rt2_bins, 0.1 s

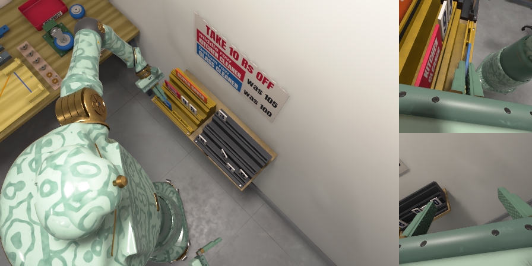R 326 -219 220, 90 32 -29, 28 -94 -18, 110. L 233 453 94, 39 -66 -65, -86 -51 0, 4. Base. Camera 250 -129 1373, 7 29 -95, 97 -23 0

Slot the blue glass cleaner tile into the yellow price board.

0 128 128 128 128 128 128 0 128 128 124 128 128 128 255 128 128 128
